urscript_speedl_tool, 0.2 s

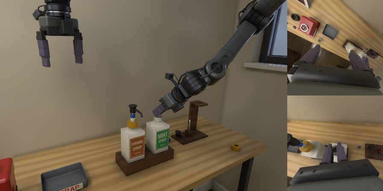R 65 273 720, -53 69 48, 67 0 74, 16. L -244 56 571, 0 100 4, 62 -2 78, 94. Base. Camera 485, 0 27 96, 100 -2 0

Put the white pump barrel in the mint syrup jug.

speedl(in_tool([0.000, 0.000, 0.000, 0.00, 0.00, 0.00]), a=5) # right
rq_move(151) # right
speedl(in_tool([0.000, 0.000, 0.000, 0.00, 0.00, 0.00]), a=5) # left
rq_move(0) # left
set_base([0.000, 0.000, 0.00])
